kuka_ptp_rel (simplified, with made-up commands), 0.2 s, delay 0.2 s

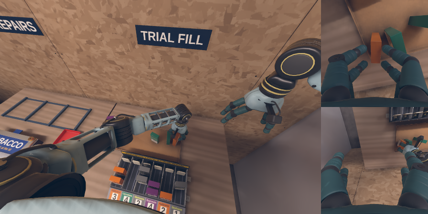R joints 100 50 -85 109 100 -99 -30, 441 -182 442, 0 0 -100, 0 100 0, 112, tips 19 -66 131, 19 66 131, -19 66 131, -19 -66 131. L joints 51 4 -71 55 -131 79 124, 506 29 108, 0 0 -100, 24 97 0, 27, tips 19 22 131, 19 -22 131, -19 -22 131, -19 22 131. Torso joints 938. Base. Head 17 49. Camera 130 22 785, 63 20 -75, 30 -95 0

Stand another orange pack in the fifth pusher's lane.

L: PTP_REL {A1 -0.15, A2 -1.04, A3 -0.19, A4 -2.02, A5 -0.12, A6 -1.05, A7 -0.54}
L: GRIP(28.0)
